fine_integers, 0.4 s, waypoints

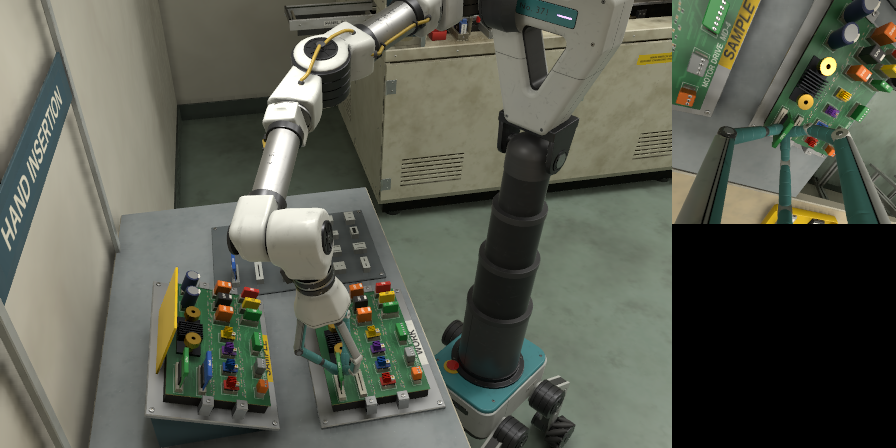R 611 61 76, -15 10 -98, -83 52 18, 1, tips 0 -7 198, 3 6 194, -5 5 195. Base. Camera 1062 547 892, -53 -58 -61, -74 68 -1
61091,6100,7587,14749,-26635,-2431,131,0,-702,19818,264,610,19407,-527,534,19514,0,0,0

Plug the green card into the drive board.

61084,6139,7739,14742,-26630,-2449,1887,0,1295,19034,-1273,-1238,18423,1243,-1061,18463,5,-3,0
